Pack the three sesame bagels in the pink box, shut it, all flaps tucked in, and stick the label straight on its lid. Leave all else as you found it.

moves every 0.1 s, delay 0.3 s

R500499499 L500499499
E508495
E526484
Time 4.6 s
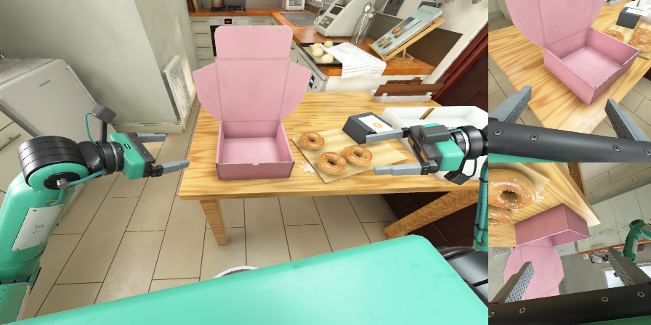C549 R578576321416547528467499405110e637621248 L451580329558549565569512429110e361616258 E490549

E542474
E543473
hold
R499499499
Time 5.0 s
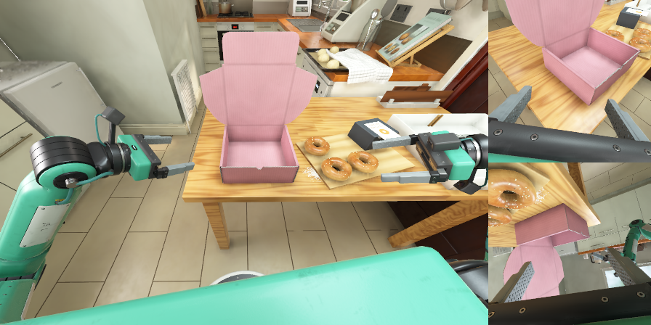C546 R585577314419547535460499408110e638622236 L459581332563549560563512424110e363617269 E494546

hold
hold
hold
hold
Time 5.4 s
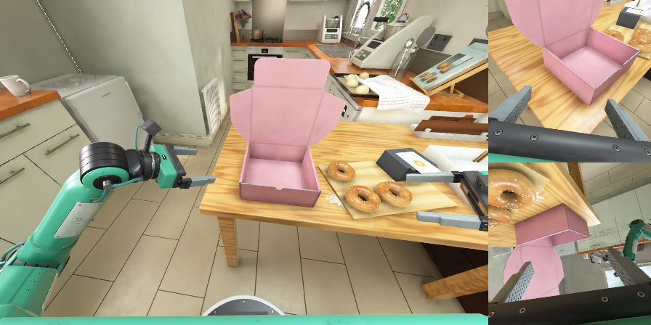C542 R593578305423547542451499413110e638624222 L470583335569549553555512418110e368618281 E500542

hold
L499499499
R499495499e500496500 L499496499e500497499
R499491499e500491500 L499491499e500492499
R500486499e500486500 L499486499e500487499
R500482499e500483500 L499482499e500483500
R499477499e501479501 L500478499e500479501
R499474499e502476502 L500474499e500476503
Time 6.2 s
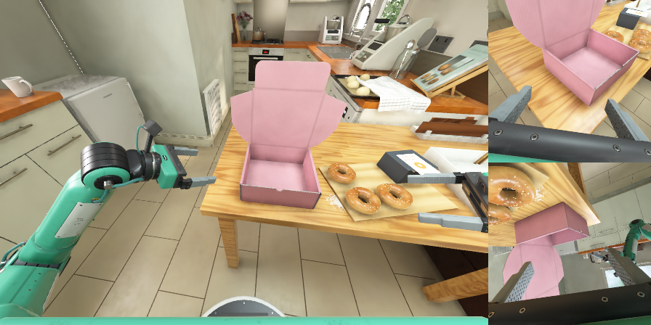C542 R593578304423547543451499413110e638624221 L470583335569549553555512417110e368619281 E500542

R499472499e503474502 L499472499e501475504
R500473499e503475501 L499473499e501476503
R500476499e501477500 L499477499e500478501
R499478499e500479500 L499478499e500479500
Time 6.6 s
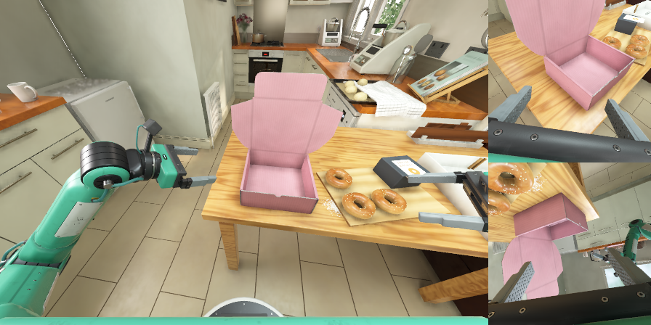C542 R593577304423547543451499413110e638623222 L470582335569549553555512417110e368618282 E500542

R499480499e499480500 L499479499e500480499
R499479499e500479500 L500479499e500480499
R499477499e501478500 L500478499e500479500
R499477499e500478500 L499478499e500479500
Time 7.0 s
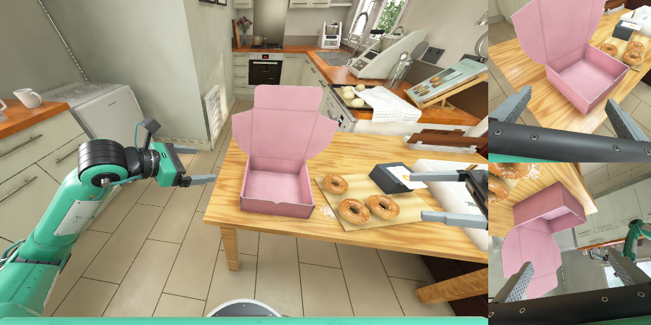C542 R593576304423547543451499413110e639621222 L470581335569549553555512417110e368616283 E500542

R500478499e500479500 L499478499e500479500
R500479499e500479500 L499479499e500479499
R499477499e500478500 L499477499e500479500
R499477498e500478500 L499477499e500478500
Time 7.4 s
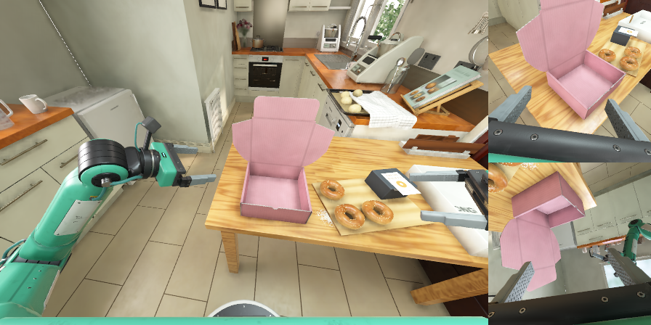C542 R593577304423547543451499413110e639621222 L470581335569549553555512417110e368617283 E500542

R499478498e500479500 L500478499e500479500
R499479499e500479500 L500479499e500480500
R499478499e501478500 L499478499e500480500
R500478499e501478501 L499478499e500479500
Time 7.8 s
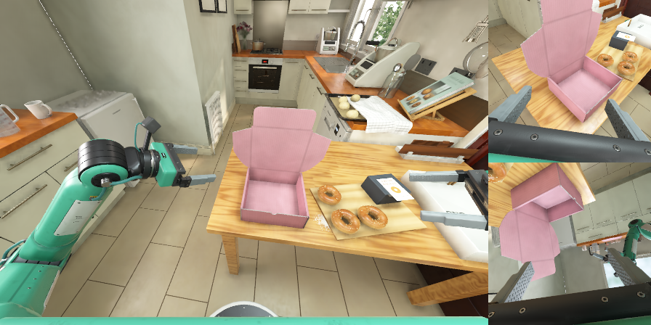C542 R593577304423547543451499413110e639621222 L470581335569549553555512417110e368616283 E500542

R500478499e500479500 L499479498e500480499
R499479499e500479500 L499479498e500480499
R499479499e500479500 L499479499e500480500
R499478499e500479501 L500478499e500479500
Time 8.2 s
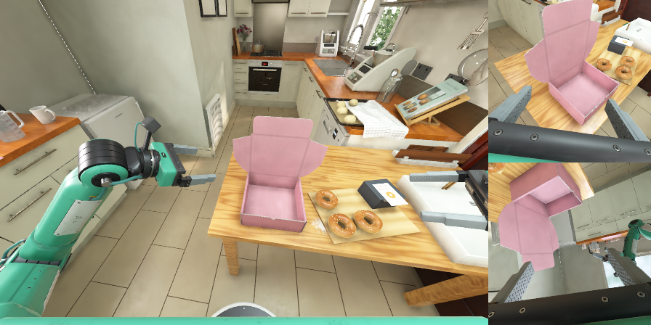C542 R593577304423547543451499413110e639621222 L470581335569549553555512417110e368616283 E500542

R499477499e500478501 L500477499e500478500
R499479498e499479499 L499479499e500479499
R499482498e498481498 L499483499e500482496
R499486499e497485498 L499487499e500486495
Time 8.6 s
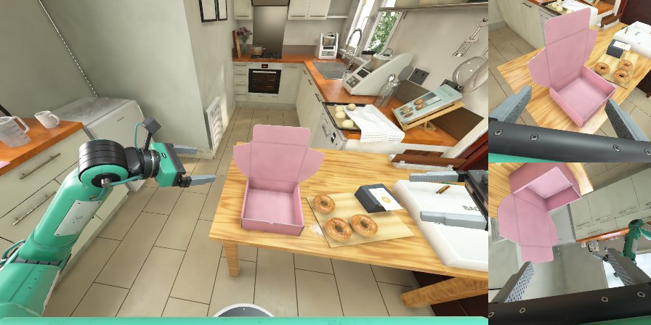C542 R593577304423547543451499413110e639621222 L470581335569549553555512417110e368616283 E500542

R499491499e499490499 L499491498e500491497
Le500497500
L500498499
hold
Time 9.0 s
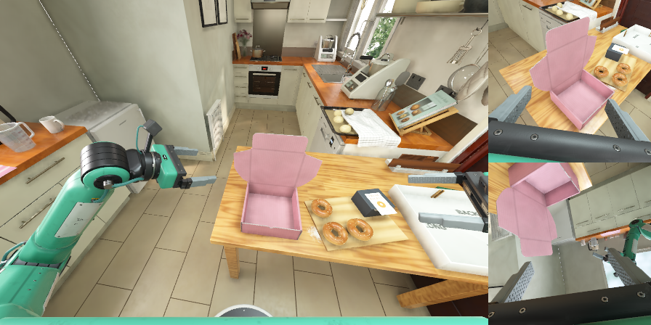C542 R593578304423547543451499413110e638624222 L470583335569549553555512417110e368619281 E500542

hold
hold
B499499498
B493494487
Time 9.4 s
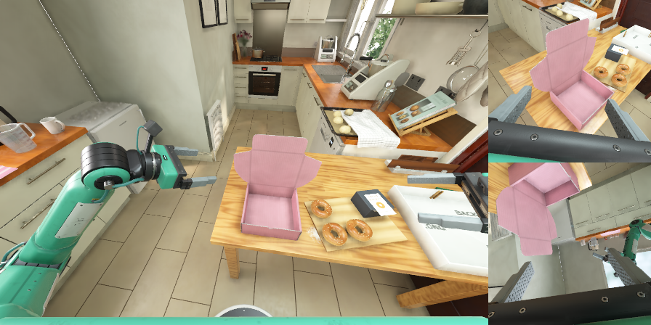C542 R593578304423547543451499413110e638624221 L470583335569549553555512417110e368619281 E500542

B484487470
B476480455
B472477449
B474478453
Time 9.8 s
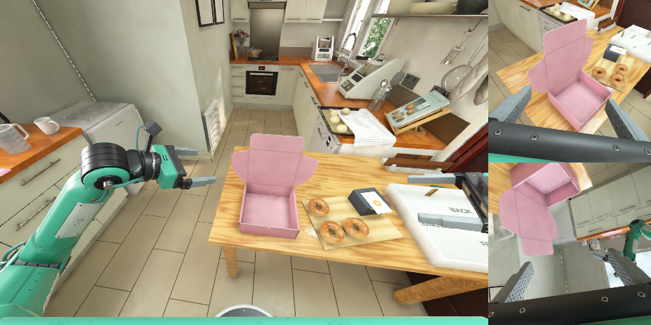C542 R594578304423548542451498413110e638623222 L470583334569549553555511417110e368618279 E500542

B481485466
hold
hold
hold
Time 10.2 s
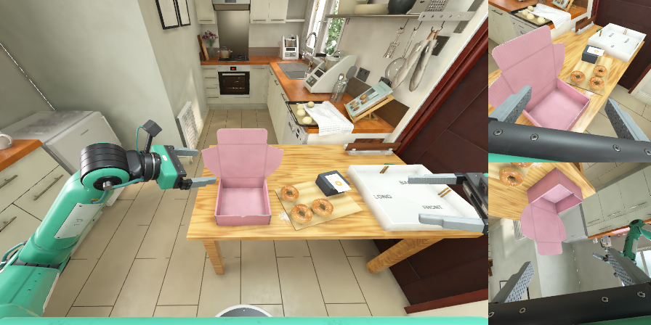C542 R593578304423547543451499413110e635624225 L470582335569549553555512418110e364619282 E500542

hold
hold
hold
hold
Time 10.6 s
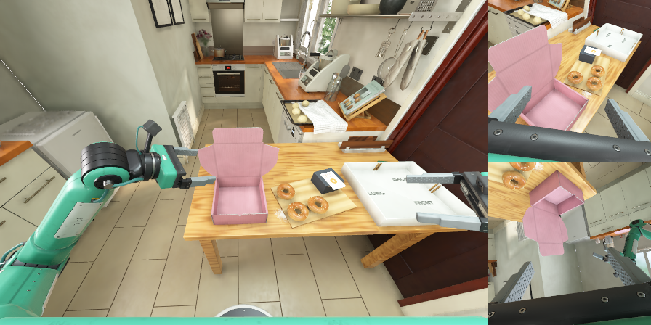C542 R593578304423548543451499413110e639623221 L470583335569549553555511417110e369619281 E500542

hold
R498499500
hold
hold
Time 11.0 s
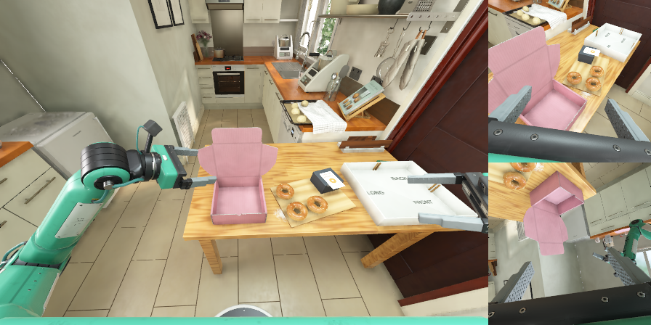C542 R593578304423547543451499413110e638624221 L470583335569549553555512418110e368619282 E500542

R500504501502499497500
R499511507505497493500
R499521515510495487500
R500532522514492481489
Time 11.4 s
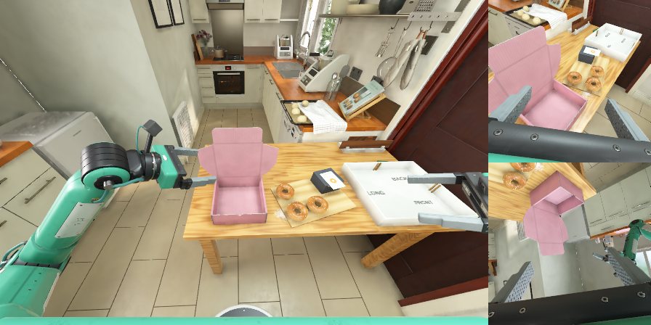C542 R593578304423547543451499413110e638624221 L470583335569549553555512417110e368619281 E500542

R500540526516490477500
R501542527516488475485
R502542527516487474500
R502542527515486474488
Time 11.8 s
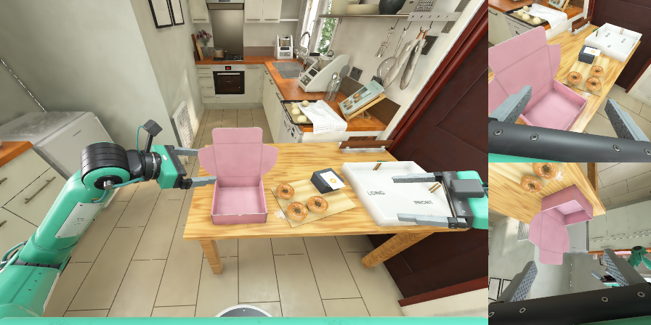C542 R594589312430557544462522410099e637624223 L470583335569549553555512417110e368619281 E500542

R502542527514485474500
R503542527512484473490
R503542526511484473500
R503542526510483474495
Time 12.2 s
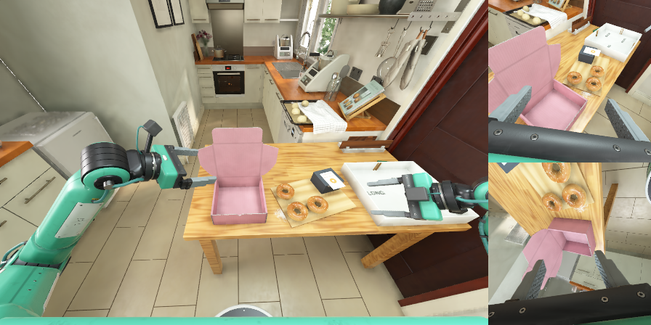C542 R595610326447571546498553415073e638624226 L470583335569549553555512417110e368619281 E500542

R503543526508482474500
R504542526507481474500
R504542525506481474500
R504542525505480475500e500498527
